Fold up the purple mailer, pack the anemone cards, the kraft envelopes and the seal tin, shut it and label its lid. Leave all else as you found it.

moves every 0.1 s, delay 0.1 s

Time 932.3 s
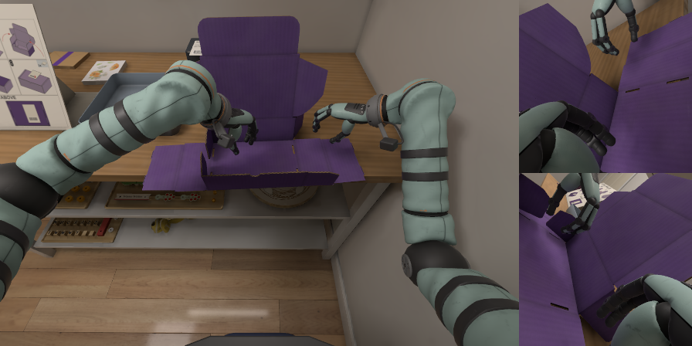C552 R542596354472594518422467553035t513515604i518563605m503563605e576602276 L491597342500600500435500424031t513482605i518439605m503439605e412571292 E500540

R485491537504493505500e483468529 L501525500
R472488526504493505500 L500516499
R470487515504494504500 L500507498
R474489507503495504500 L499505498i499500500
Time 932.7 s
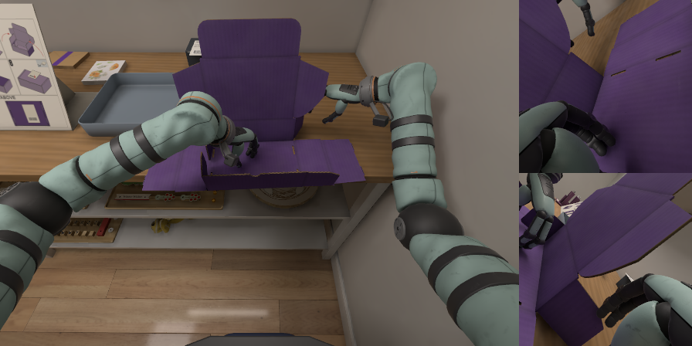C552 R538594370463591518419459543035t513515604i518563605m503563605e570589287 L491608343500600500435500424030t513482605i518439605m503440605e413578289 E500540

R484493504 Lt500501500
hold
R498499500501500500500
R499499499
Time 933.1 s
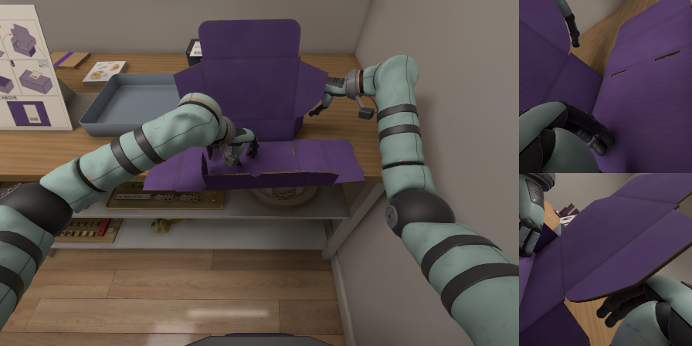C552 R531591373459589519419455538035t513515604i518563605m503563605e566586290 L491608343500600500435500424030t512482604i518439605m503439605e413578290 E500540

hold
R500499500
R500506501 Lt501501500m501499500
R500514502
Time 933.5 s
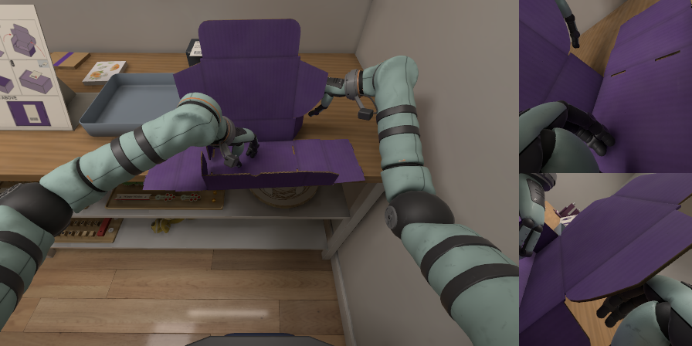C552 R530592374459589519419455537035t513515604i518563605m503563605e566586290 L491608343500600500435500424030t512482604i518439605m503439605e413578290 E500540

R500518502500499500500
R501518502 Lt501502501
R504515500 Li500501501
R508512498500500499500
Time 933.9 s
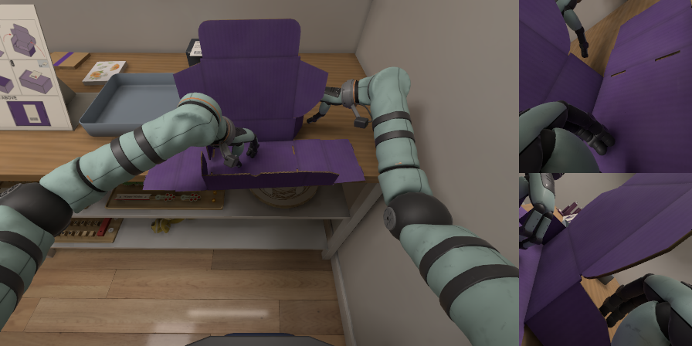C552 R531599375458589519419454537035t513515604i518563605m503563605e566587290 L491608343500600500435500424030t512482604i518439605m504439605e413578290 E500540

R511506495
R513502491499501498500 Lm499500500
R513499489499502498500
R512498488499502498500
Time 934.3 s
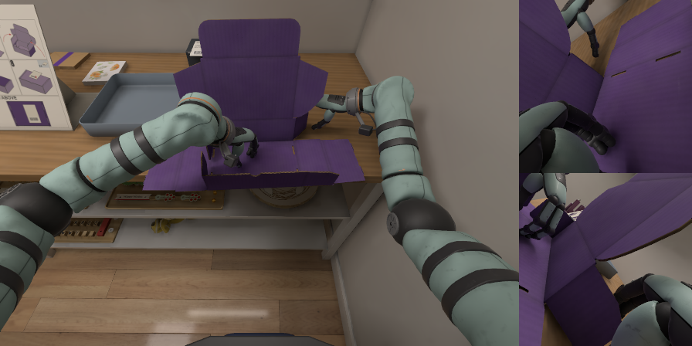C552 R535603373460590519418456537036t513515604i518563605m503563605e568590288 L491608343500600500435500424030t513482605i518439606m504439605e413578290 E500540

R510497487499503498500
R508497486499504498500i500500501
R506498484499504498500
R505498483498503498500
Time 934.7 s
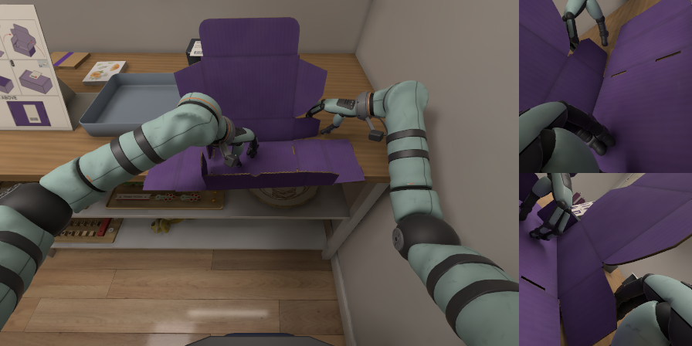C552 R540602367464591519419459542036t513515604i518564605m503563605e571596283 L491608343500600500435500424030t513482605i518439606m503439605e413578290 E500540

R503497484i500499500e502509492 Lt501502500i500500499
R502497485499500499500e500507493
R500498490e501504497
Ri500499499
